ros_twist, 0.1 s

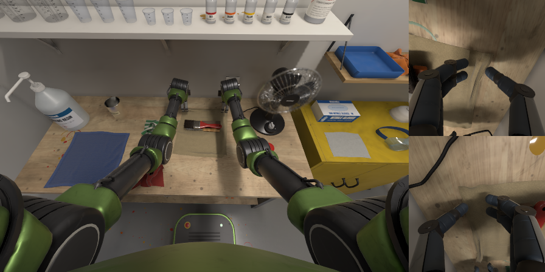R 762 -121 949, 1 0 -100, -100 6 -1, 28, tips 0 -23 145, 12 22 147, -12 22 147. L 777 120 943, 3 -1 -100, 100 5 3, 28, tips 0 23 146, 12 -22 147, -12 -22 146. Base. Head 0 58. Camera 106 0 1677, 53 0 -85, 0 -100 0

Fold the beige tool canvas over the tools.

right_twist: {linear: {x: 0.008, y: 0.000, z: -0.031}, angular: {x: 0.00, y: 0.00, z: 0.00}}
right_gripper: {position: 0.029}
right_thumb: {thumb_x: 0.000, thumb_y: 0.000, thumb_z: 0.000}
right_index: {index_x: 0.000, index_y: 0.000, index_z: 0.000}
right_middle: {middle_x: 0.000, middle_y: 0.000, middle_z: 0.000}
left_twist: {linear: {x: 0.003, y: -0.005, z: -0.015}, angular: {x: 0.00, y: 0.04, z: 0.03}}
left_gripper: {position: 0.028}
left_thumb: {thumb_x: 0.000, thumb_y: 0.000, thumb_z: 0.000}
left_index: {index_x: 0.000, index_y: 0.000, index_z: 0.000}
left_middle: {middle_x: 0.000, middle_y: 0.000, middle_z: 0.000}
cmd_vel: {linear: {x: 0.000, y: 0.000}, angular: {z: 0.00}}
head: {pan: 0.00, tilt: 0.00}
